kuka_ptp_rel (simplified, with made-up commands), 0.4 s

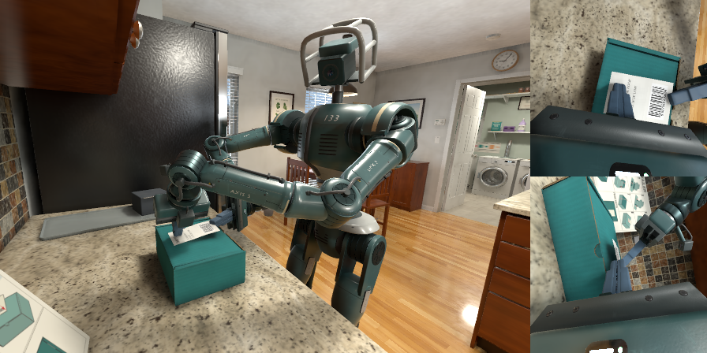R joints 77 26 -126 117 -34 -78 31, 472 -13 1010, 91 41 -8, 9 0 100, 0. L joints 61 9 -46 61 73 -86 -55, 574 -7 1013, -2 -57 -82, -100 3 0, 0. Torso joints 484. Base. Camera 716 571 1266, -56 -81 -19, -82 56 3

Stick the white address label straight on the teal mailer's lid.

R: PTP_REL {A1 0.00, A2 0.03, A3 0.00, A4 -0.08, A5 -0.01, A6 0.11, A7 0.08}
R: GRIP(0.0)
L: PTP_REL {A1 -0.33, A2 -0.20, A3 -0.12, A4 -0.68, A5 -0.19, A6 0.50, A7 -0.62}
